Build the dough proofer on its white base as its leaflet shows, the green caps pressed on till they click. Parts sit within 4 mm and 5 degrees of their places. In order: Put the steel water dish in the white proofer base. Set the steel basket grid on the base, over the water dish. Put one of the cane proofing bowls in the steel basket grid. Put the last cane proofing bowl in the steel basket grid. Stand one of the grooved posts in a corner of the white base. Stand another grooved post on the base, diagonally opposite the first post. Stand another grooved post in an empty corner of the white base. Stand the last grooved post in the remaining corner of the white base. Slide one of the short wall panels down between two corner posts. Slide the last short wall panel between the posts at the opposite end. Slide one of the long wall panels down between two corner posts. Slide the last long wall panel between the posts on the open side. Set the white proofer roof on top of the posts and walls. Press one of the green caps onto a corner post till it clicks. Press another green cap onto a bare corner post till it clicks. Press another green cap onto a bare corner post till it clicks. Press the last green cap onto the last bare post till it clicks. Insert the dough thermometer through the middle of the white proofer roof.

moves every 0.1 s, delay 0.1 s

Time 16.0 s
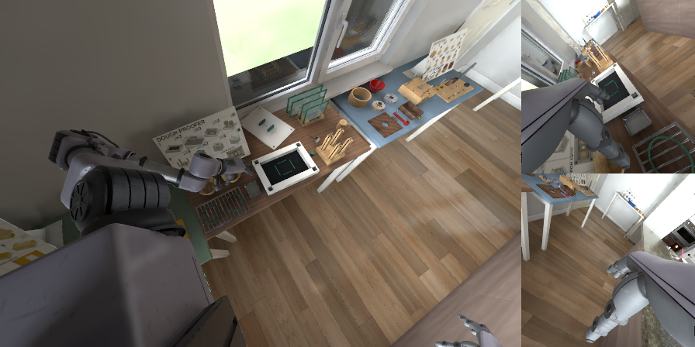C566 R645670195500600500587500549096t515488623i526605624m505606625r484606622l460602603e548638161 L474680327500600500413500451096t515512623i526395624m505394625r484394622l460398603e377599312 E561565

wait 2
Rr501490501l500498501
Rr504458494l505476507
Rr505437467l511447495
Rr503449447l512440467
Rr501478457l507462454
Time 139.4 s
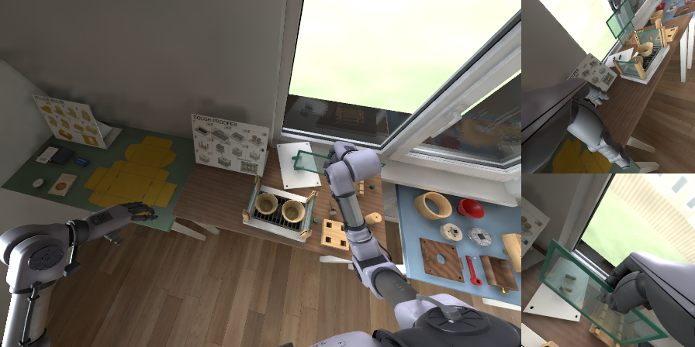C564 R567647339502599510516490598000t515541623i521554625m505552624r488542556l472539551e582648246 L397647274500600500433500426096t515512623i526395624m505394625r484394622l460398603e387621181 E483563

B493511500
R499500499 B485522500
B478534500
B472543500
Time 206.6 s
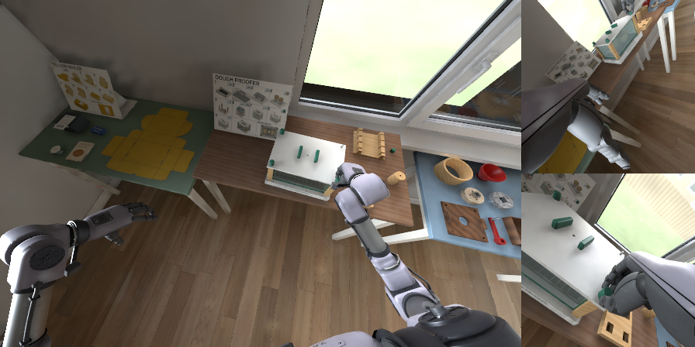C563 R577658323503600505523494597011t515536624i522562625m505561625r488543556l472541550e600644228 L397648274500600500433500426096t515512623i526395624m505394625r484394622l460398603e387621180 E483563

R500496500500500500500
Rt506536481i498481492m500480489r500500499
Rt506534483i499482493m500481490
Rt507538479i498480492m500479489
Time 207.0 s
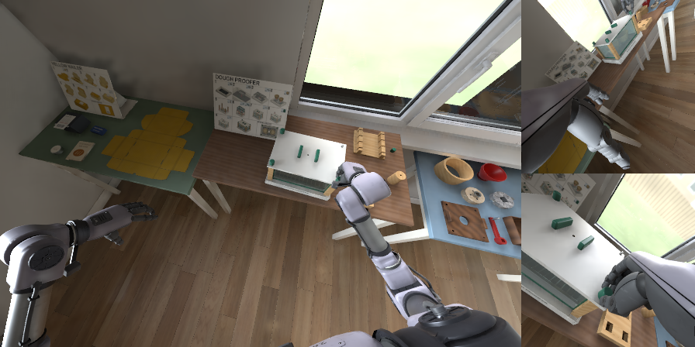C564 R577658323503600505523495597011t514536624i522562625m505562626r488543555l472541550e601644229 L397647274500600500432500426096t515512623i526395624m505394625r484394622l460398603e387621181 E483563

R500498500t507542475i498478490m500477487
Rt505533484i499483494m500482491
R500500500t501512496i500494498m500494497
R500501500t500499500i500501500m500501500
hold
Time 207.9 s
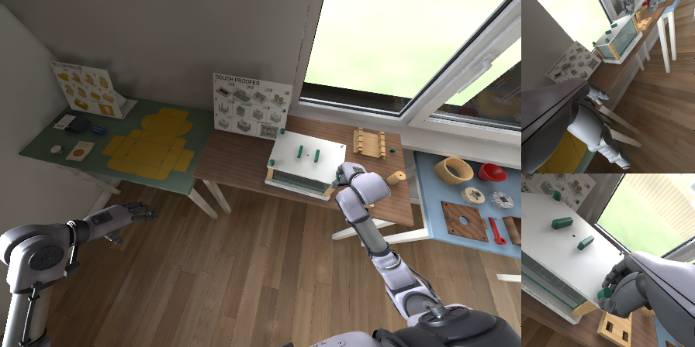C564 R577658323503600505523495597017t515533624i522565625m505564626r488543555l472541550e601644228 L397648274500600500433500426096t515512623i526395624m505394625r484394622l460398603e387621181 E483563

R504469502t500488500i501511500m500510499r500497506l500499504
R521486509499500500500t500488500i501510500r500497507l500499504
R539515516t500494500i500505500r500498506l500499505
R551533520498500501500i500500501m500501500r500500505
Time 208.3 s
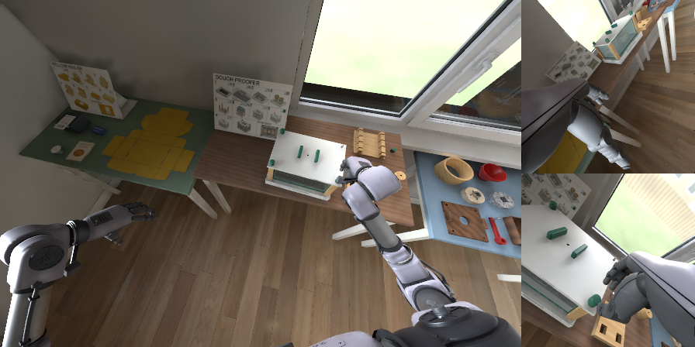C563 R580650325503600505523495597038t515522624i523575625m505573625r489540560l472540554e612637234 L397647274500600500433500426096t515512623i526395624m505394625r484394622l460398603e387621180 E483563

R551536521i500498500l500499504
R541534518l500499502
R526530511i500498500r500500501
R511521504l500499501
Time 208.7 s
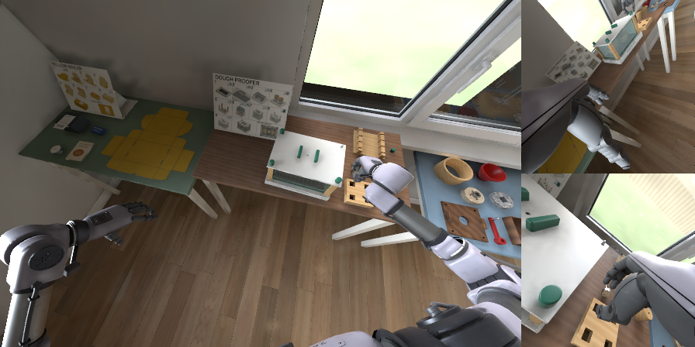C563 R599663333502600503522497597040t514520624i523575625m505574625r489540565l473538559e632614235 L397648274500600500433500426096t515512623i526395624m505394625r484394622l460398603e387621180 E483563

hold
hold
hold
hold
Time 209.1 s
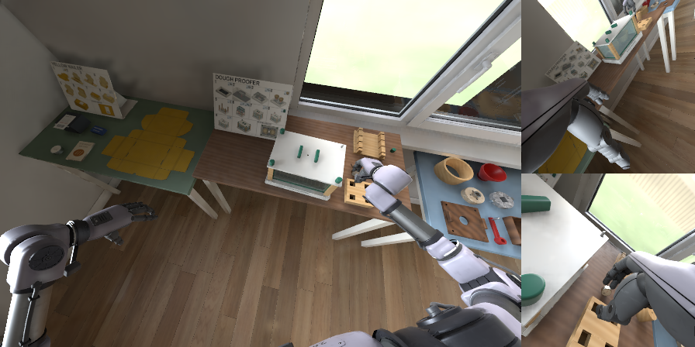C564 R602669334502600503523497597039t514520624i523574626m505574625r489540566l473537560e631617233 L397648274500600500433500426096t515512623i526395624m505394625r484394622l460398603e387621181 E483563

hold
B501498500
B505491500
B510480500
B516468500
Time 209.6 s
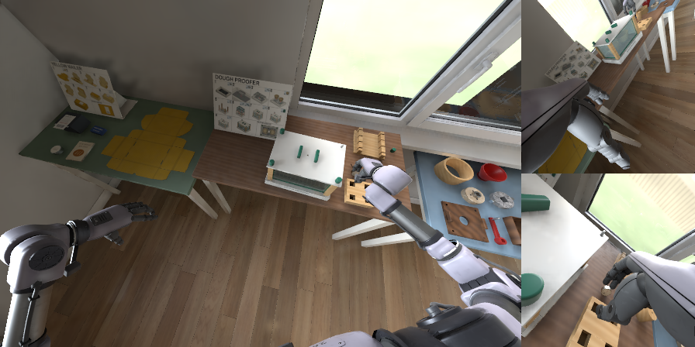C564 R602669334502600503523497597039t514520624i523574626m505574625r489540566l473537560e631617234 L397647274500600500432500426096t515512623i526395624m505394625r484394622l460398603e387621181 E483563

B520457500
B524448500
B527442500
R502499502 B528441500
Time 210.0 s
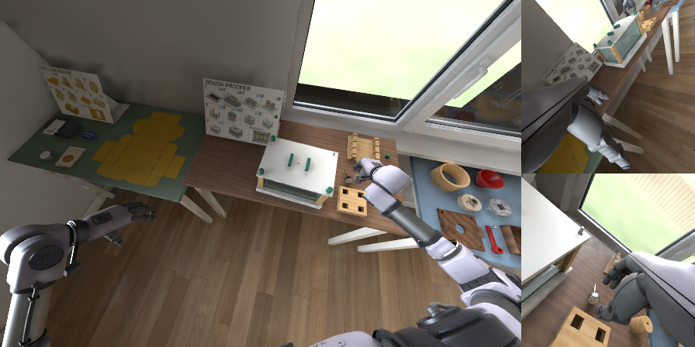C564 R602669334502600503523497597039t514520624i523574626m505574625r489540566l473537560e631618233 L397647274500600500433500426096t515512623i526395624m505394625r484394622l460398603e387621181 E483563

B529441500
B528443500
B524450500
B520458500
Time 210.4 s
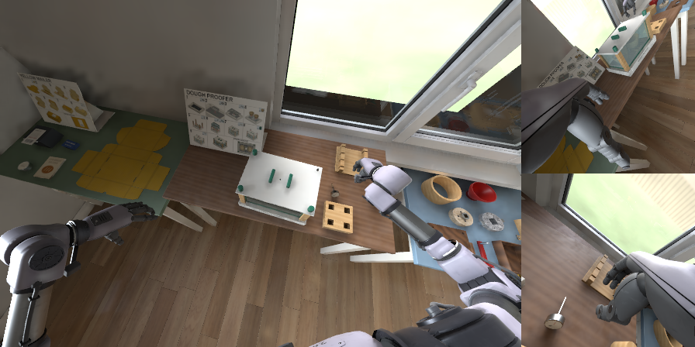C563 R602669334502600503523496597039t514520624i523574626m505574625r489540566l473537560e630618233 L397648274500600500433500426096t515512623i526395624m505394625r484394622l460398603e387621180 E483563

B515468500
B510479500
hold
hold
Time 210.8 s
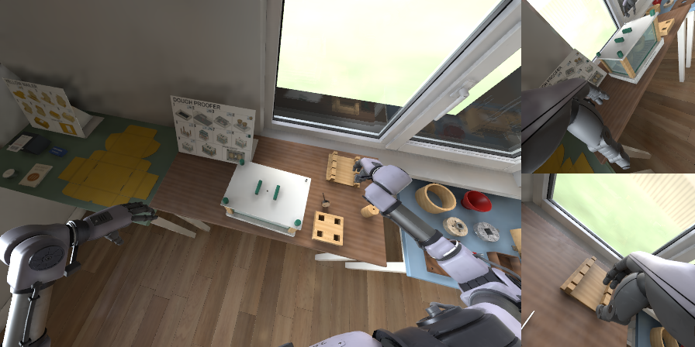C563 R603669335502600503523496597039t514520624i523574626m505574625r489540566l473537560e630618233 L397648274500600500433500426096t515512623i526395624m505394625r484394622l460398603e387621180 E483563

hold
hold
hold
hold
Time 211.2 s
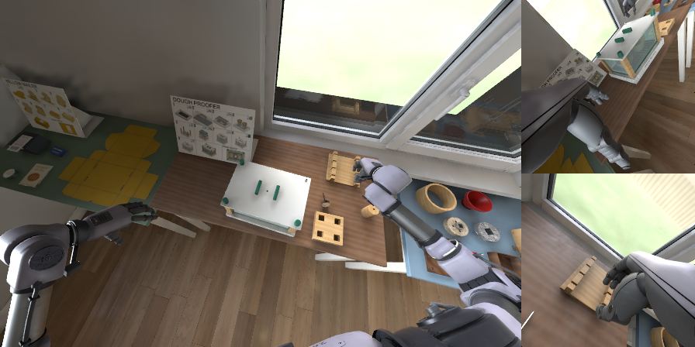C564 R602669334502600503523497597039t514520624i523574626m505574625r489540566l473537560e630618233 L397647274500600500433500426096t515512623i526395624m505394625r484394622l460398603e387621181 E483563

hold
R508496503
R518494507
R535507515499500500500
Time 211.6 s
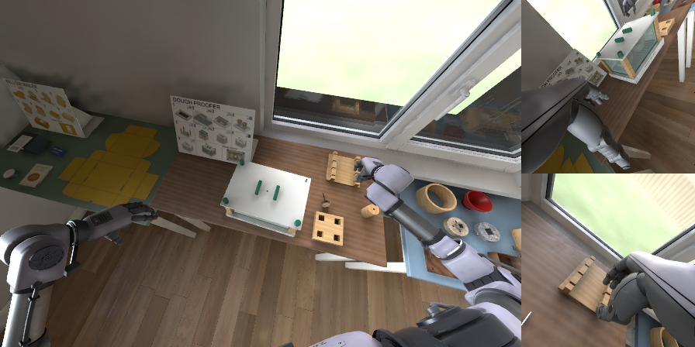C564 R604668335502600503523496597039t514520624i523574626m505574625r489540566l473537560e632616234 L397647274500600500433500426096t515512623i526395624m505394625r484394622l460398603e387621181 E483563

R547526520499500501500
R552537521499500502500
R554539521499500501500
R555538522
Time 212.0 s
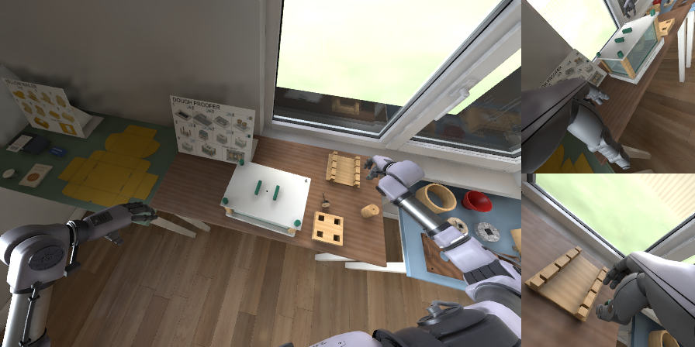C564 R624678343500600501522499597039t514520624i523574626m505574625r489540566l473537560e632614238 L397648274500600500433500426096t515512623i526395624m505394625r484394622l460398603e387621181 E483563

R550538521500501500500
R533538514
R513534506
R502522500500500499500
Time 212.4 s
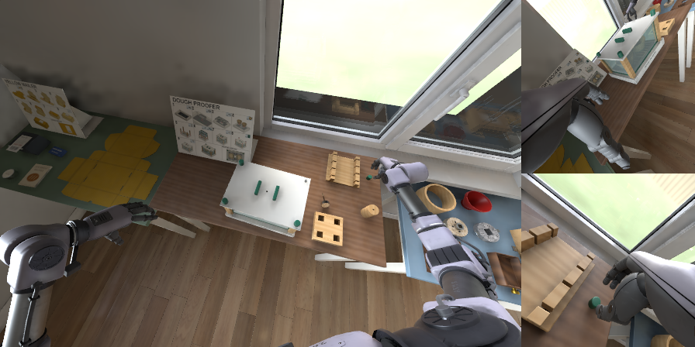C563 R640693350499600500523500597039t514520624i523574626m505574625r489540566l473537560e621624247 L397648274500600500433500426096t515512623i526395624m505394625r484394622l460398603e387621180 E483563

R500509500
hold
hold
hold
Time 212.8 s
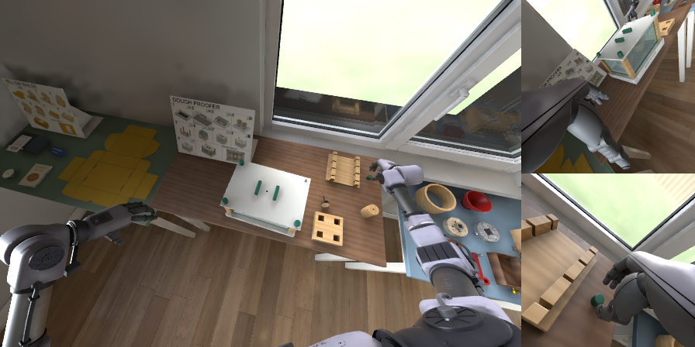C563 R641697350500600500523500597039t514520624i523574626m505574625r489540566l473537560e617627249 L397648274500600500432500426096t515512623i526395624m505394625r484394622l460398603e387621181 E483563

hold
R499500499
R499501499
hold
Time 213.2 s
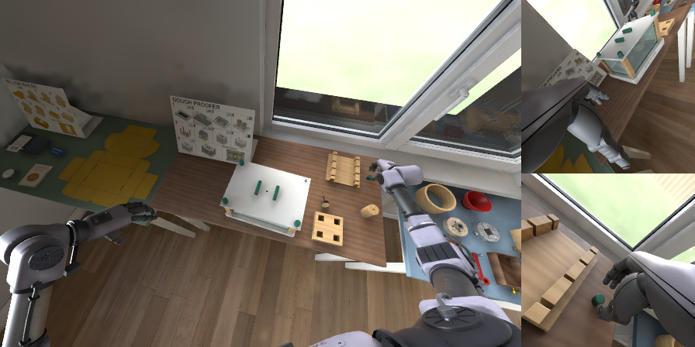C564 R640697350500600500523500597039t514520624i523574626m505574625r489540566l473537560e617627249 L397648274500600500433500426096t515512623i526395624m505394625r484394622l460398603e387621181 E483563

R500500500
hold
hold
R501505500t501502501i500496500m500497501
R501510500t501504501i499494500m500496501
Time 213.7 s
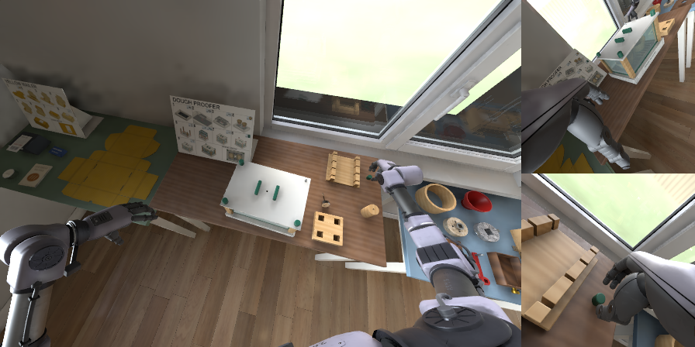C564 R640697350500600500523500597039t515520624i523573626m505574625r489540566l473537560e618627249 L397648274500600500433500426096t515512623i526395624m505394625r484394622l460398603e387621181 E483563

R501513499t500504500i499494500m500495500
R500512499t500505500i499494500m500494500
R500509500t500505500i499494500m500494500
R500506501t500504500i499494500m500494500
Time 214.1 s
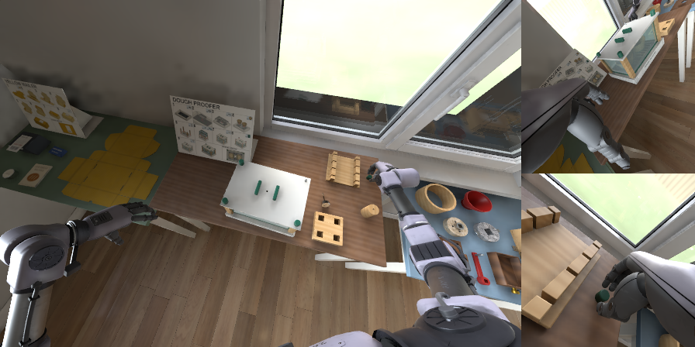C564 R641702349500600500523500597027t515525624i522566626m505568626r489540566l473537560e615629250 L397648274500600500433500426096t515512623i526395624m505394625r484394622l460398603e387621181 E483563

Rt500505500i499493500m500494500
Rt500505500i499493500m500494500
Rt500500499i500497500m500494500
Ri500499499m500494500
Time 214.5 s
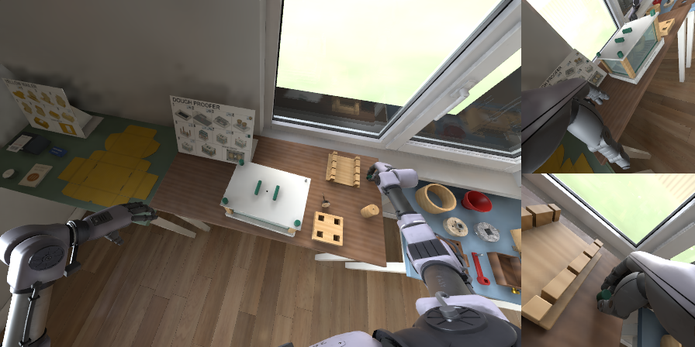C564 R641703350500600500523500597017t515528625i522560627m505560626r489540566l473537560e614630251 L397648274500600500433500426096t515512623i526395624m505394625r484394622l460398603e387621181 E483563

Rt501513497i499491497m500495497l500500499
Rt503531490i499483494m500489494r500501498l500500498
Rt504537485i498481492m500486491r500500497l500500497
Rr500500497
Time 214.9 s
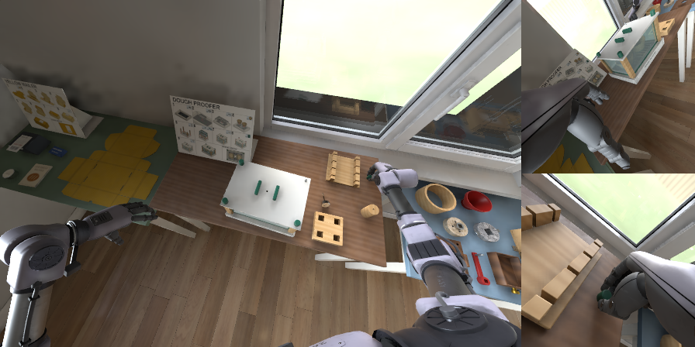C564 R641703350500600500523500597013t515530624i521558626m505558625r489540565l473537558e614630251 L397648274500600500433500426096t515512623i526395624m505394625r484394622l460398603e387621181 E483563

R499498499t505535484i498480491m500484491r500500497l500500497
R496484499t505535484r500500497
R490469497500499500500t505536484i498479491m500483491r500500497l500500498
R472463493500496500500t506538482i498478490m500482490r500500497l500501498
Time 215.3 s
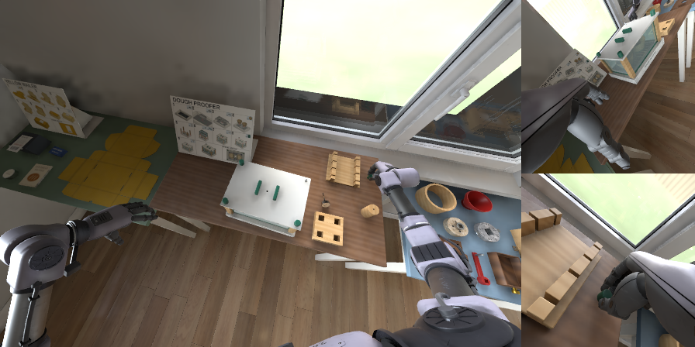C564 R640699349500600500523500597012t514531624i521557626m505558625r489540561l473537555e615629250 L397647274500600500433500426096t515512623i526395624m505394625r484394622l460398603e387621181 E483563

R451466487500494500500t506542478i498476488m500480488r500501497l500501498
R440469484500494500500t507544475i498474487m500478487l500501498
R437468484500494501500t507544476r500501498l500501498
R440468485499494501500r500501498
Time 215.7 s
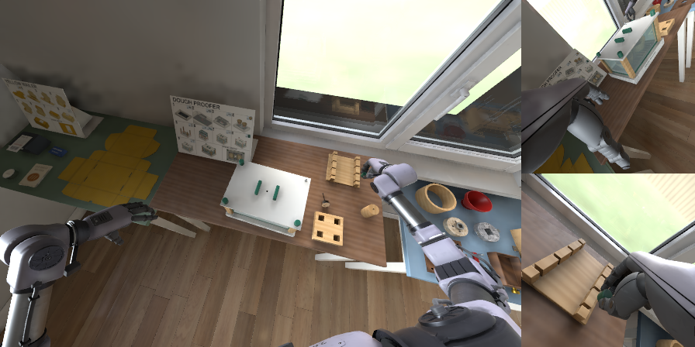C564 R620685344501600501516499599012t514531624i521557626m505559625r488541557l473538553e624624239 L397648274500600500433500426096t515512623i526395624m505394625r484394622l460398603e387621181 E483563

R439468485499493501500r500501499l500501499
R438469485499493501500
R437468484500493501500
R438468484500493501500
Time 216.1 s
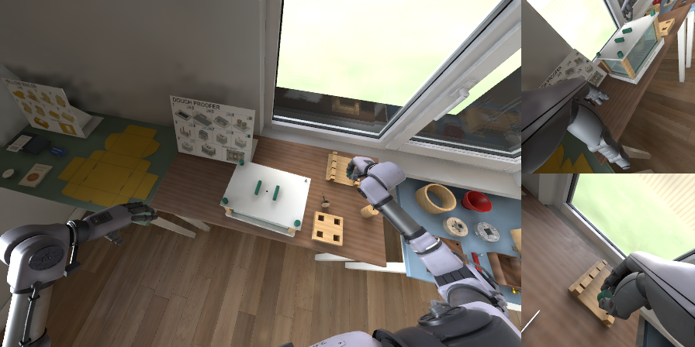C564 R595672337501600500507500600012t514531624i521557626m505558625r488542556l472540551e623626236 L397648274500600500433500426096t515512623i526395624m505394625r484394622l460398603e387621181 E483563

R439468485499493501500
R439468486499493500500
R437467485499493500500
R436467484499494500500
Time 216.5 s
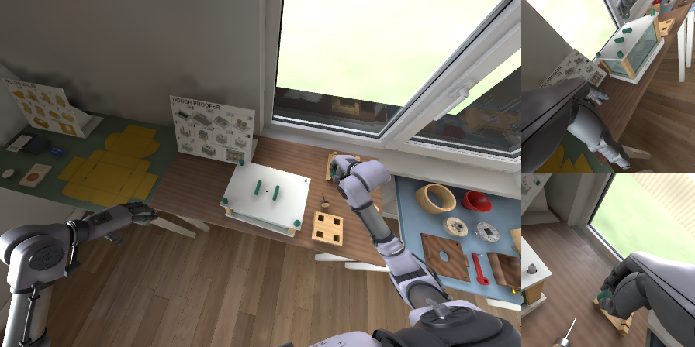C563 R570659331501600501498499600012t514531624i521557626m505558625r488542556l472540551e604641236 L397648274500600500432500426096t515512623i526395624m505394625r484394622l460398603e387621181 E483563

R439470485499494500500
R449484488499494500500
R462499491499495500500
R478508495
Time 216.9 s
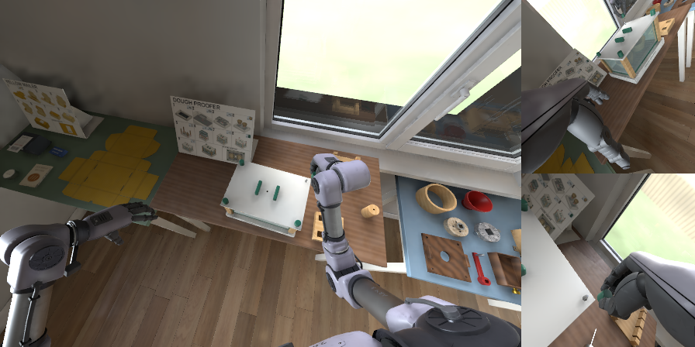C563 R548650325500600500490500599012t514531624i521557626m505558625r488542556l472540551e562653240 L397647274500600500433500426096t515512623i526395624m505394625r484394622l460398603e387621181 E483563

R492510498
R499507500
hold
hold
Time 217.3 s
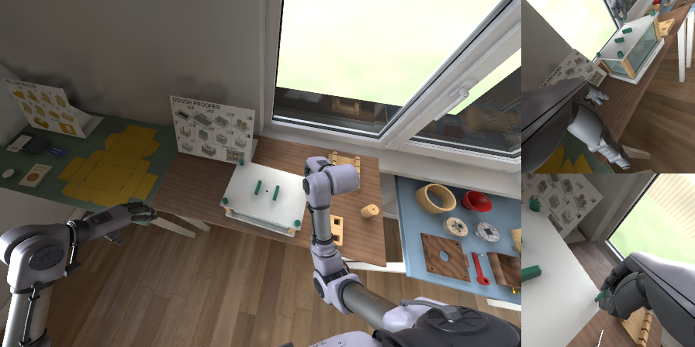C564 R544653324500600500488500599012t514531624i521557626m505558625r488542556l472540551e552653236 L397648274500600500432500426096t515512623i526395624m505394625r484394622l460398603e387621181 E483563

Rt509544476r500501499l500501499
hold
R500502500502500500500
R500504501504500500500
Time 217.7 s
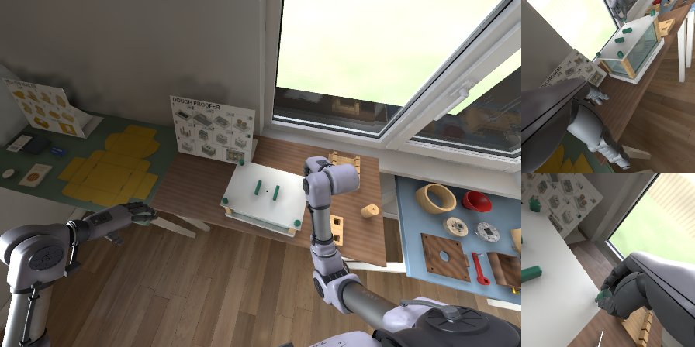C564 R544653324500600500488500599012t515531624i521557626m505558625r488543555l472540551e552653236 L397648274500600500433500426096t515512623i526395624m505394625r484394622l460398603e387621181 E483563

R499508500
R500509500
R500513500
R500515499
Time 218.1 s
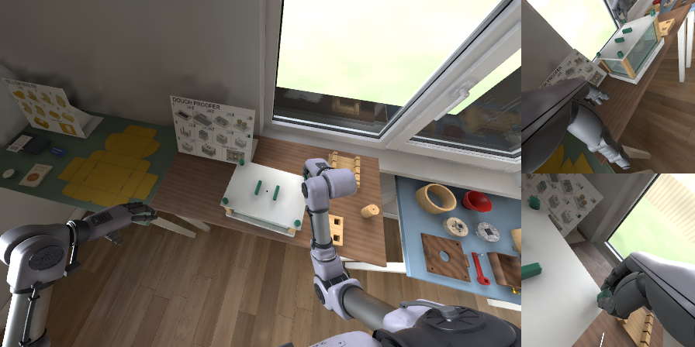C564 R544656324500600503488497599012t515531624i521557626m505558625r488543555l472540550e552653233 L397648274500600500433500426096t515512623i526395624m505394625r484394622l460398603e387621181 E483563

R500514498
R500512498
R500512497
R500510497499500500500t506544475m500479488
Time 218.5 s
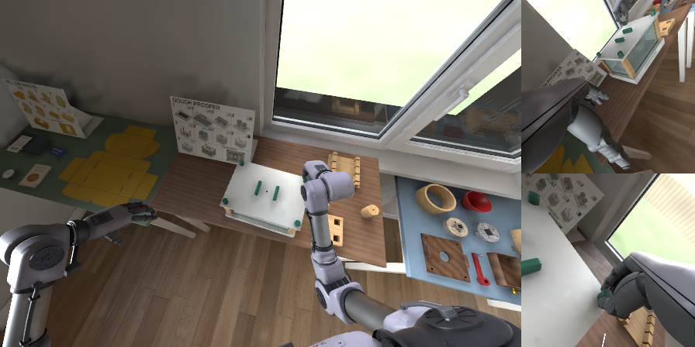C563 R544659324500600505488495599011t516531624i521557626m505558624r488543555l472540550e553654230 L397648274500600500433500426096t515512623i526395624m505394625r484394622l460398603e387621180 E483563

R500505498
R500500499
R500497500
R500496500
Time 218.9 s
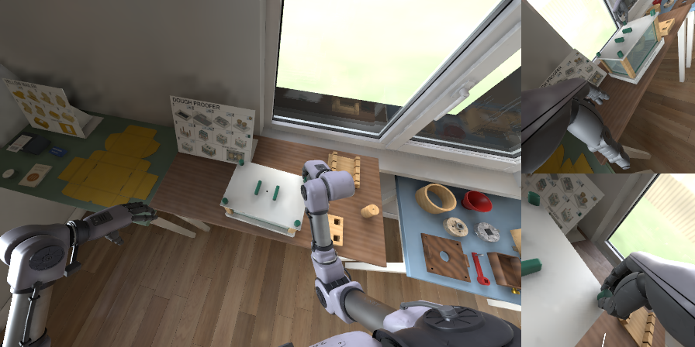C564 R544658324500600504488496599011t515531624i521557626m505558625r488543555l472540550e553654231 L397648274500600500433500426096t515512623i526395624m505394625r484394622l460398603e387621181 E483563

R500495500
hold
hold
hold
R500500501t503525491i499487495m500489495
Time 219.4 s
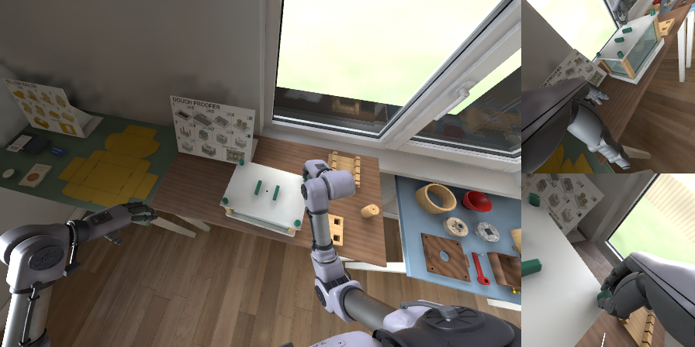C564 R544657324500600504488496599012t515531624i521557626m505558625r488543555l472540550e553653231 L397647274500600500432500426096t515512623i526395624m505394625r484394622l460398603e387621181 E483563

R500502501t500499500i500499500m500499500
Ri500501500m500501500
hold
R500499499t500501499i500501499m500501499
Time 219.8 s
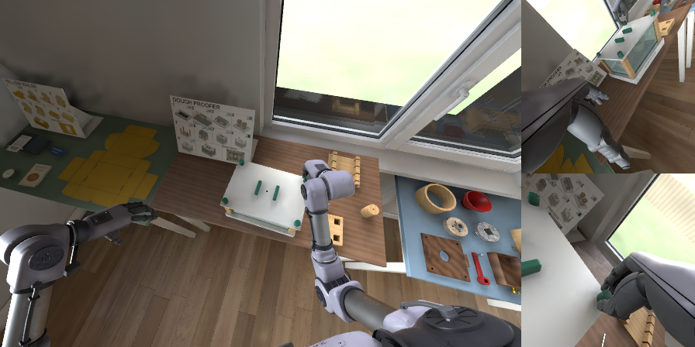C564 R544658324500600504488496599016t515528625i521559626m505559625r488543555l472540550e553654231 L397648274500600500433500426096t515512623i526395624m505394625r484394622l460398603e387621181 E483563

R500495499t500500499
R500481500t500497499i500505499m500504499r500500501
R503469500500498500500t500495500i501510500m500509500r500498505l500499504
R517480496501488497500t500492501i501513500m500512501r500499505
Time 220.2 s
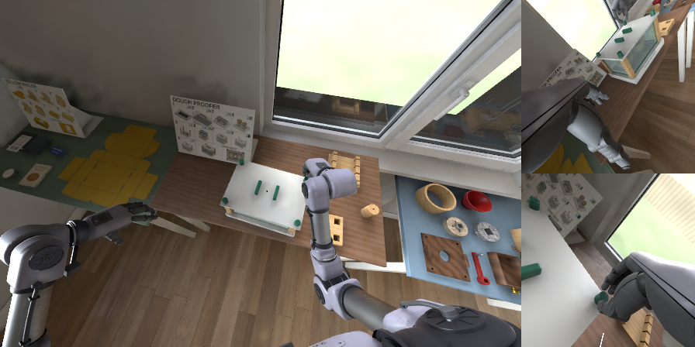C564 R544653324500600504488496599021t515527624i522562625m505562624r488543556l472540551e552653233 L397648274500600500433500426096t515512623i526395624m505394625r484394622l460398603e387621181 E483563

R532501490503478494500t500492501i501511500m500511501r500499505l500499504
R539517485503472492500t500491500i501509500m500510500r500499505l500499504
R536524485503471493500t500490500i501509500m500510500r500499505l500499504
R532528486504470494500i501508500m500508500r500499504l500499504
